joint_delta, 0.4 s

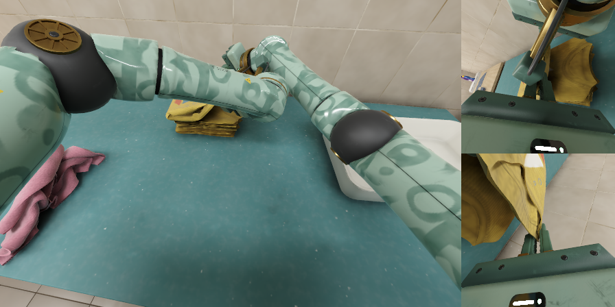R joints 94 -1 -51 33 91 -49 -129, 825 30 143, 60 65 -47, 4 56 83, 8. L joints 121 -6 -118 74 88 -115 93, 696 35 146, 78 50 -39, -4 -58 -81, 8. Torso joints 170. Base. Head 0 49. Camera 225 0 418, 66 0 -75, 0 -100 0

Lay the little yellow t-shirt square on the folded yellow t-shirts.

R474520514523511510478498 L479471489467494493498498 B500500500 E500500
